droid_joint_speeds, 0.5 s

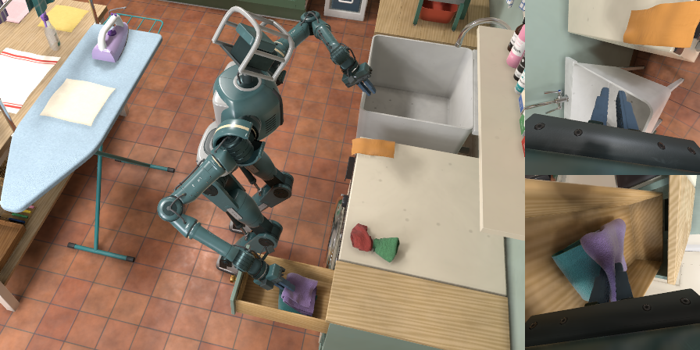R joints 118 133 -135 108 -91 26 -122, 317 -552 789, 79 0 -61, 61 0 79, 10. L joints 94 69 -79 131 62 -78 -28, 475 252 1029, 70 -3 -72, -72 2 -70, 14. Torso joints 335. Base. Camera 398 -1351 2458, -14 60 -79, 97 23 0

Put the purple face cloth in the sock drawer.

[-0.01, 0.00, -0.01, -0.02, 0.03, 0.01, -0.04, 1.00, 0.00, 0.00, 0.00, 0.00, 0.00, 0.00, 0.00, 0.88, 0.000, 0.000, 0.000, 0.000]
